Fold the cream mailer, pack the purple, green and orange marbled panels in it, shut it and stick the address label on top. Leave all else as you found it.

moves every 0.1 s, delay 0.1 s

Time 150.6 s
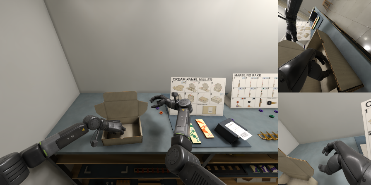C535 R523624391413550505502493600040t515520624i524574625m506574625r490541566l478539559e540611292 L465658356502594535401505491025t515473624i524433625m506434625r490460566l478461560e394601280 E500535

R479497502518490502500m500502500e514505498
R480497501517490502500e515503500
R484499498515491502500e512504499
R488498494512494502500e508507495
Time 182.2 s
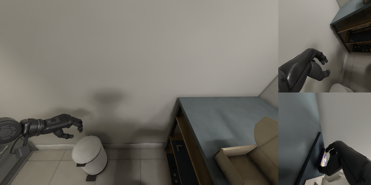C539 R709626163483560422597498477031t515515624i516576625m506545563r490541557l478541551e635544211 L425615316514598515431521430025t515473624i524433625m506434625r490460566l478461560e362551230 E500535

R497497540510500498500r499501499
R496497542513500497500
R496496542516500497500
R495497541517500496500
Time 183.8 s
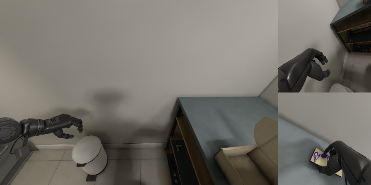C539 R703627220501600498597498477030t515515624i516575625m506545563r490543556l478542551e625531193 L425615316514598515431521431025t515473624i524433625m506434625r490460566l478461560e362551230 E500535

hold
hold
R499494500t503530493i503472492
R499488500t503536489i504466488
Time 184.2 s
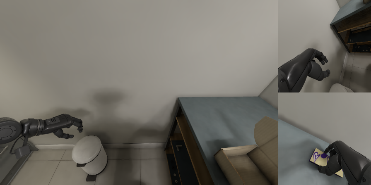C539 R703627221501600500597499477030t515515624i516574625m506545563r490543556l478542551e625531193 L425615316514598515431521431025t515473624i524433625m506434625r490460566l478461560e362551230 E500535

R496484500500499500500t503537489i504465488
R491483501t503539488i505463487
R482484501500497500500t503538488
R473484501501496500500t502535490i506466489
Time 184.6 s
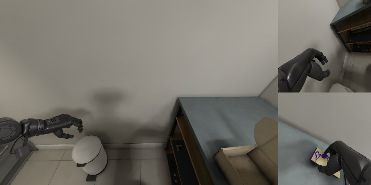C539 R702622221501600500597499478028t516516624i514574625m506545563r490543556l478542551e623528191 L425615316514598515431521431025t515473624i524433625m506434625r490460566l478461560e362551230 E500535

R462485500500495501500t501531492i505469491
R454486500500494501500t501527493i505473492r500500499
R448486501500493501500t500524495i503476494m500501499l500500499
R449487501500493501500t500525494i504475493e469484475
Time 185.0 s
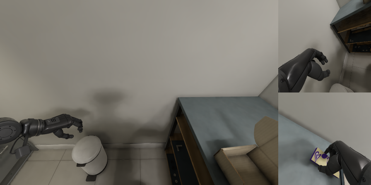C539 R688617221501600500599499484028t516516624i514574625m506545563r490543556l478542551e615521184 L425615316514598515431521431025t515473624i524433625m506434625r490460566l478461560e362551230 E500535

R458490501500494501500t501529493i504471492e474488480
R470493501500496501500t502532491i505468489l501500500e482488491
R479494501500497501500t503536489i506464487e490472514
R482494501500497500500t503537488i506463486m500499501e495452543
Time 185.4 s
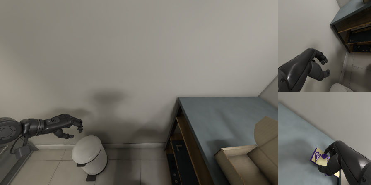C539 R672613221501600500600499492028t514517624i514574625m506546562r490543555l478542550e606516177 L425615316514598515431521431025t515473624i524433625m506434625r490460566l478461560e362551231 E500535

R481495501500497500500e498446565
R484497501500498501500e499463553
R491499501
hold
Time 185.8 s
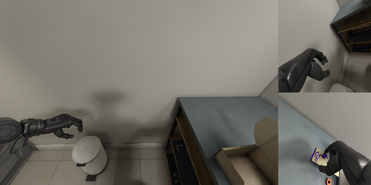C539 R665611220501600500600499496027t514518624i516574625m506545563r490543555l478542550e605499196 L425615316514598515431521430025t515473624i524433625m506434625r490460566l478461560e362551230 E500535

Rt504533490i504465488
R501499500500500501500t503530492i503468490m500500499
Rt503526494i500472492
Rt506523495i498476493
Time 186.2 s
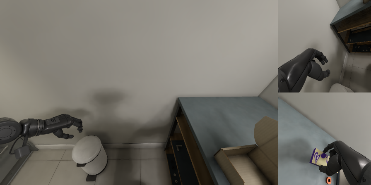C539 R664611221500600501600500496026t512518624i521573626m506545563r490543555l478542550e604498197 L425615316514598515431521431025t515473624i524433625m506434625r490460566l478461560e362551231 E500535

Rt505519497i501479495
Rt503517497i501483496
hold
R500496500e500498495 L500496501e500496499
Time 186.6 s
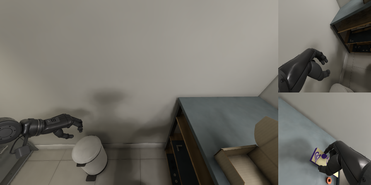C539 R665611220499600501600501496028t515517624i515573625m506545562r490543555l478542550e604498197 L425615316514598515431521431025t515473624i524433625m506434625r490460566l478461560e362551230 E500535

R500489500e500493490 L500489501e500490499
R500481500e500487484 L500480501e500484497
R500474501e499482484 L500474500e500481497
R500470501t501522496i503479495m500500501e497478486 L500471501e500479496
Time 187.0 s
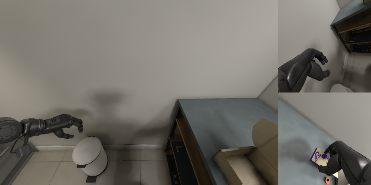C538 R665611222499600501600501496028t515517624i514574625m506545562r490543555l478542550e604499196 L425615317514598515431521431025t515473624i524433625m506434625r490460566l478461560e362552231 E500535

R500471501t501524495i503477494e498478489 L499473501e500481497
R499475501t501522496i503479495e500480489 L499476502e500482497
R499478502t501518497i503483496e502482489 L500478502e500483498
R500477502e501482489 L501478501e500482498
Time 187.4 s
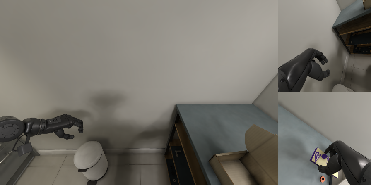C536 R665611225499600501600501496027t515517624i514573625m506545563r490543555l478542550e604501195 L425614321514598515431521431025t515473624i524433625m506434625r490460566l478461560e362555234 E500535

R500476502e500481490 L501477501e500481498
R500476501t501520496i502481495e500482490 L500478502e500481498
R500478501t501523495i502478494e501483490 L499480501e500481499
R500479501t502526494i502476493e502485490 L499481501e500481499
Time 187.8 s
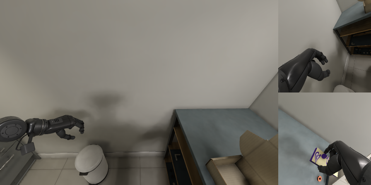C535 R664611228499600501600501496028t515516624i516573625m506545563r490543555l478542550e604503193 L425615323514598515431521431025t515473624i524433625m506434625r490460566l478461560e362558236 E500535

R500483501t503529493i503473492e504489488 L500483502e500482500
R500490501t503534490i504468489e503495489
Rt504537488i505465487
Rt504537489
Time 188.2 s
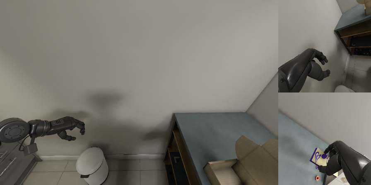C535 R665614229499600501600501496027t514517624i516573625m506545563r490543555l478542550e605507190 L425617325514598515431521431025t515473624i524433625m506434625r490460566l478461560e362560237 E500535

Rt503533491i506468490
Rt502529492i505472491m500500499
Rt501526494i503475493
Rt502522495i500479494 L500499501
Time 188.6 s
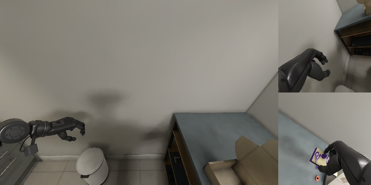C535 R665614229499600501600501496027t514517624i518573626m506545563r490543555l478542550e605507190 L425618325514598515431521431025t515473624i524433625m506434625r490460566l478461560e362560237 E500535

R500499503t502519497i502482496 B500500499
R500499505 L500499501 B500500497
R500499508500499500500 B500501495
R500499510t502518496i502483496 B500501493
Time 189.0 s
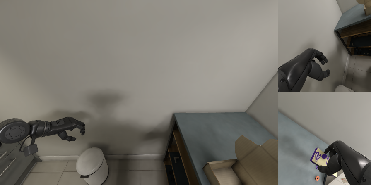C535 R665614230499600501600501496028t514516625i516573625m506545562r490543555l478542550e605507190 L425617325514598515431521431025t515473624i524433625m506434625r490460566l478461560e362560237 E500535

R500499513499498499500 B500501491
R501498515499497499500i501483496 B500501488
R501499517500497500500t501521496i501481495m500500501 B500501487
R501499519500497500500t502525495i503477494 B500501485
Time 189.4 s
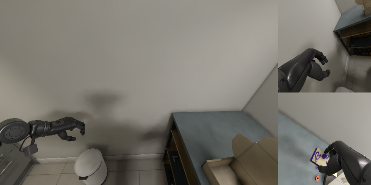C535 R665614234500600500600500498028t515516624i516573625m506545562r490543555l478542550e607508192 L425617325514598515431521431025t515473624i524433625m506434625r490460566l478461560e362560237 E500535

R500499521500496500500t502529493i504473492 B499502484
R500499523500496500500t502532491i504470490 B499502482
R499499525500496500500t503535490i503466488 B500502481
R499499527500496500500t504537488i504464486 B500502479
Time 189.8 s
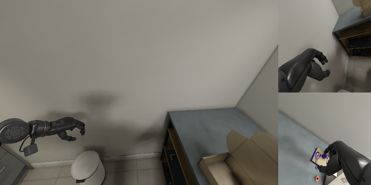C535 R665614241500600500600500503027t514517624i516573625m506545563r490543555l478542550e610509195 L425617324514598515431521431025t515473624i524433625m506434625r490460566l478461560e362560237 E500535

R499499529500495500500t504537489i506465488 B500502478
R499499530500495500500t503533491i505469490 B499502477
R498499530500495500500t505531492i497470489 B500502476
R498499530500495500500t510532491i497468488 B500503476
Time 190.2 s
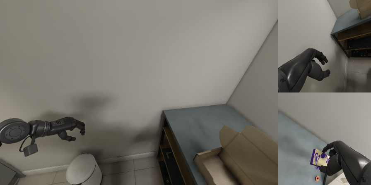C535 R665614252500600500600500509026t510518624i523573626m506545563r490543555l478542550e614511199 L425617325514598515431521431025t515473624i524433625m506434625r490460566l478461560e362560237 E500535

R496499531500495500500t508525494i502476493m500501499 B500503475
R495499533500494500500t504518497i499483496 B499503474
R495499533500494500500 B499502474
R495499533501494500500i500483496 B500502474
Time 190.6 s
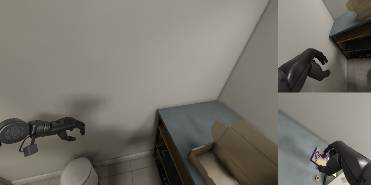C535 R664614264499600500599501516029t517516624i516574626m506546562r490543555l478542550e619513204 L425617324514598515431521431025t515473624i524433625m506434625r490460566l478461560e362560237 E500535

R495499532501495500500 B500502475
R494499532500495500500 B500503475
R493499531500495500500t500523496i503480496m500499501 B499503475
R493499530500495499500t500527494i504476494 B500502476
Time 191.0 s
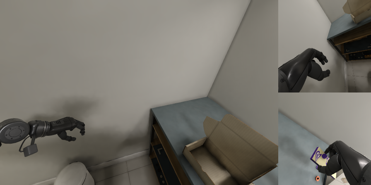C535 R662614276499600500597501523030t517515625i514574625m506546562r490543555l478542550e623517209 L425617324514598515431521431025t515473624i524433625m506434625r490460566l478461560e362560237 E500535

R492499529500495499500t500530493i504472492 B500502476
R493500528500495500500t501534491i505468490 B500502478
R493500527500495500500t502537489i506465488 B499502478
R493499525500496500500t502539488i507463487 B499502480
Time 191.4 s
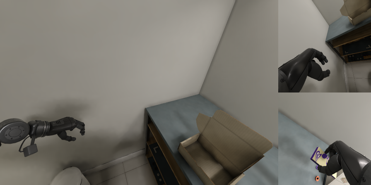C535 R659614287500600500595500530030t516515625i514575625m506545563r490543555l478542550e627521214 L425617324514598515431521431025t515473624i524433625m506434625r490460566l478461560e362559237 E500535

R492499523500496500500i505463486 B500502480
R492499521500496500500 B500502482
R493499520500496500500t501530492i505471491m500501499 B500502484
R494499518500497500500t500521496i504479495 B500501486
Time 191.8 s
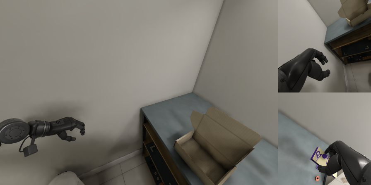C535 R656614296500600500594500535029t515516625i514575625m506545563r490543555l478542550e630526219 L425617324514598515431521431025t515473624i524433625m506434625r490460566l478461560e362559237 E500535

R494499515500498500500t500519497i504481496 B500501488
R495500513500498500500 B500501490
R496500511500498500500i502481496 B499501491
R497499508t501523496i502479495 B500500493
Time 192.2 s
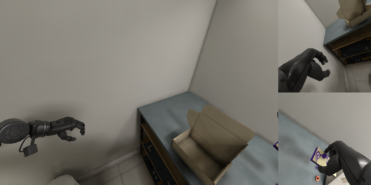C535 R654614302499600500592500539031t514515625i516575626m506546562r490543555l478542550e632529221 L425617324514598515431521431025t515473624i524433625m506434625r490460566l478461560e362559237 E500535

R498499506500499500500t501527494i502475493m500499501 B500500495
Rt502530493i503472492
R499499503t503535490i504467489
Rt504538489i505464487
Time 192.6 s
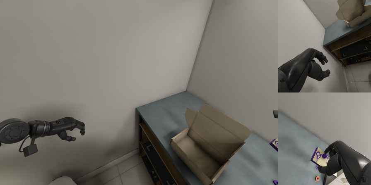C535 R653614304499600500592501540030t513515624i515575626m506545563r490543555l478542550e632531222 L425617324514598515431521431025t515473624i524433625m506434625r490460566l478461560e362559237 E500535

Rt505539488i505463486
hold
Rt504537489i506465488
Rt502528493i505473492m500501499
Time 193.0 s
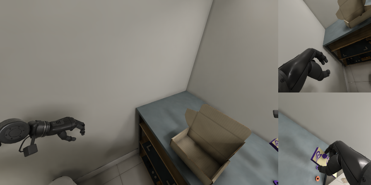C535 R653614304499600500592501540029t515516624i514575625m506545563r490543555l478542550e632531222 L425617324514598515431521431025t515473624i524433625m506434625r490460566l478461560e362559237 E500535

Rt500520497i504481496
Rt500519497
Ri502481496
hold
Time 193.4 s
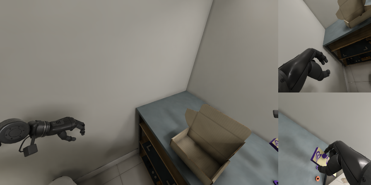C535 R653614304499600500592501540031t514515625i516575626m506546562r490543555l478542550e632531222 L425617324514598515431521431025t515473624i524433625m506434625r490460566l478461560e362559237 E500535

Rt502524495i502478494
R499499501t503528494i503474493m500499501
R499499502t503531492i503471491
R499499503t504535491i504468490 B500500498
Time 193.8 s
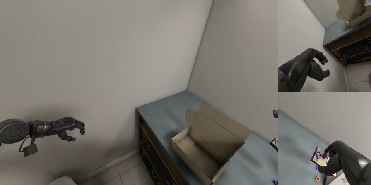C535 R653613304499600500592501540030t514515624i516575625m506545562r490543555l478542550e632531222 L425617324514598515431521431025t515473624i524433625m506434625r490460566l478461560e362559237 E500535

R498500504500499500500t504538489i505465488 B500500497
R498500505t504539488i505463486 B500500496
R497500507500499500500 B500501495
R497499508500499500500t511537489i493463485 B500501494
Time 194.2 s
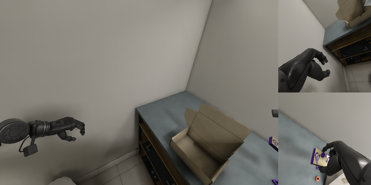C535 R653614305499600500591500541027t509517624i528574626m506545563r490543555l478542550e633532223 L425617324514598515431521431025t515473624i524433625m506434625r490460566l478461560e362559237 E500535

R496499508 B500501493
R495498509500498500500t511536489i501465487 B500501492
R495500510500498500500t505529493i503474493m500501499 B500501491
R495500512500498500500t500520496i503482496 B499501491
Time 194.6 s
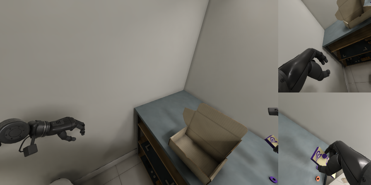C535 R652613308499600501591500542029t516515625i514574625m506545563r490543555l478542550e634534224 L425617324514598515431521431025t515473624i524433625m506434625r490460566l478461560e362559237 E500535

R495499513500498500500t498519497 B499501490
R493499514500497500500 B500501488
R493499514500497499500t498519496 B500501487
R492500516500497500500t499524495i503478495 B500501487
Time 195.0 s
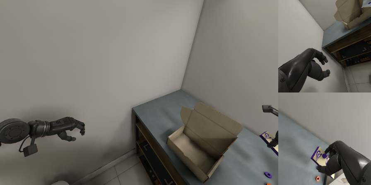C535 R649613313499600500589501545031t517515625i514575625m506546562r490543555l478542550e635539227 L425617324514598515431521431025t515473624i524433625m506434625r490460566l478461560e362559237 E500535

R492499517500497500500t500527494i504474493m500499501 B500501486
R491499518500497500500t501531493i505471492 B500501485
R490499518500496500500t501534491i505467490 B499501484
R490500518500496500500t501538489i505464488 B499502483
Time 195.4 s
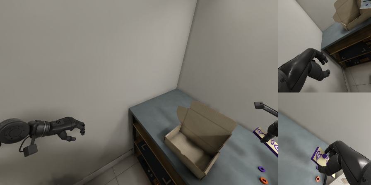C535 R646613319499600500587501549030t516515624i515575625m506545563r490543555l478542550e637546230 L425617324514598515431521431025t515473624i524433625m506434625r490460566l478461560e362559236 E500535

R489499519500496500500t502539488i505463486 B500502482
R487499521500496499500 B500502482
R487499522500496499500 B500502481
R488500521500496500500 B499502480
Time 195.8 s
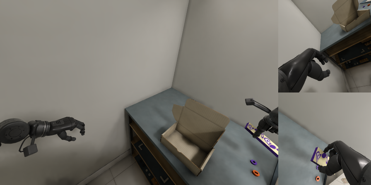C535 R642613327499600500584501554029t513516624i522575626m506545563r490543555l478542550e637558236 L425617324514598515431521431025t515473624i524433625m506434625r490460566l478461560e362559237 E500535

R487499521500496500500t510538488i497462485 B499502479
R486499521500496500500e492535522 B499502480
R485500522500496500500t513538488 B500502479
R483500523500496500500t509536489i503465488 B500502478
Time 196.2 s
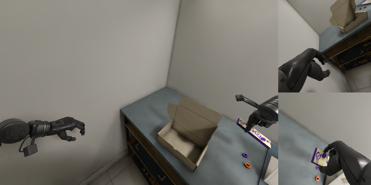C535 R637613335499600500581501558029t513516624i517575626m506545563r490543555l478542550e635571243 L425617324514598515431521431025t515473624i524433625m506434625r490460566l478461560e362559237 E500535

R483500524500495499500t504529493i503473492m500501499 B500502477
R482499524500495500500t499520496i498481495 B500502476
R482499523500495500500t501523496i494477494 B500502476
R481499523500495500500t502526494i501474493 B499502476
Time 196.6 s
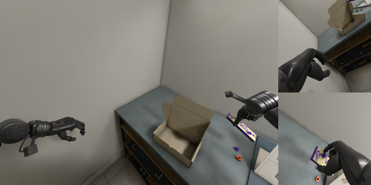C535 R631614344499600500578501563030t518516625i517575626m506546562r490543555l478542550e631581252 L425618324514598515431521430025t515473624i524433625m506434625r490460566l478461560e362560236 E500535

R480499523501495500500t502531493i504471492 B499502476
R479499523501495500500t502534491i505468490 B499502475
R479499523500494500500t501537489i505464488m500499501 B500503474
R478500524500494499500t501539488i505462487 B500503474
